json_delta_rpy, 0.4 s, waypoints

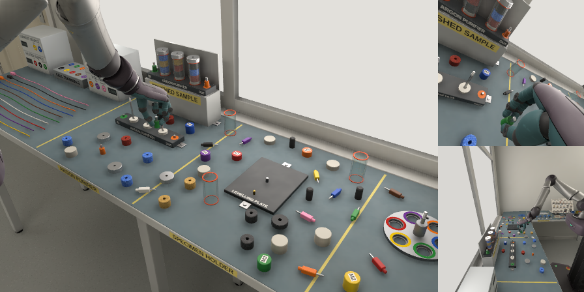R 547 56 133, 0 -1 -100, 99 -10 0, 8, tips 16 36 124, 23 59 125, 6 60 125, -10 42 57, -22 41 52. Base. Camera 103 -806 665, 51 66 -55, 78 -63 -4

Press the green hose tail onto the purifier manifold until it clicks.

{"arm": {"position": {"x": 11.0, "y": 118.9, "z": 5.0}, "rotation": {"roll": 0.4, "pitch": -0.1, "yaw": 18.2}, "grip": 0.00, "thumb": {"thumb_x": -1.0, "thumb_y": 9.0, "thumb_z": -2.0}, "index": {"index_x": -0.6, "index_y": -4.0, "index_z": -1.6}, "middle": {"middle_x": -0.3, "middle_y": -5.8, "middle_z": -1.8}, "ring": {"ring_x": -0.1, "ring_y": 0.2, "ring_z": -0.3}, "little": {"little_x": 0.4, "little_y": 0.0, "little_z": 0.0}}, "base": {"forward": -0.4, "left": -0.5, "turn_left": 0.0}}
